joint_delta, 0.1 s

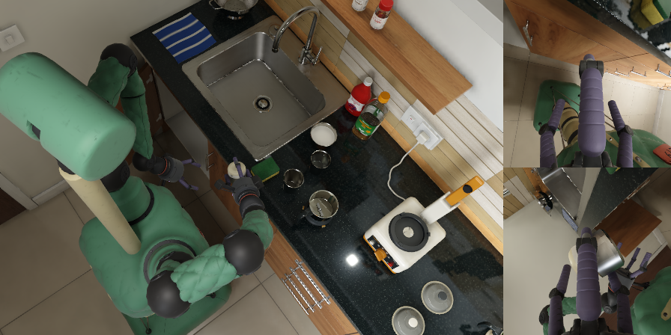R joints 2 -14 74 102 95 38 -74, 391 33 1078, 32 82 -48, -16 -45 -88, 72. L joints 39 17 53 131 -27 -51 25, 282 151 921, 54 -31 -78, 54 -59 60, 88. Torso joints 359. Camera -5 -418 2508, 28 27 -92, 80 -60 7

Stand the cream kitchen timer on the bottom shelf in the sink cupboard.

R512567562437482505437460 L450493503503524507483500
